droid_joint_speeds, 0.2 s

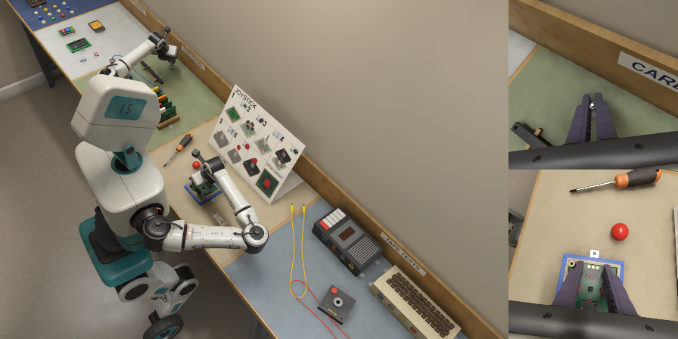R joints 79 34 -81 124 -93 70 -7, 328 18 25, -4 46 -89, 100 10 0, 35. L joints 81 65 -72 46 -113 64 27, 568 732 45, 38 37 -84, 70 -72 0, 8. Torso joints 290. Base. Camera -99 -915 1483, 36 48 -80, 83 -55 5

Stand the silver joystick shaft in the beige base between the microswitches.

[0.04, 0.00, 0.04, 0.01, 0.06, 0.03, 0.02, 0.67, 0.04, 0.05, 0.00, 0.11, -0.02, 0.06, 0.02, 1.00, 0.001, 0.000, 0.000, 0.00]
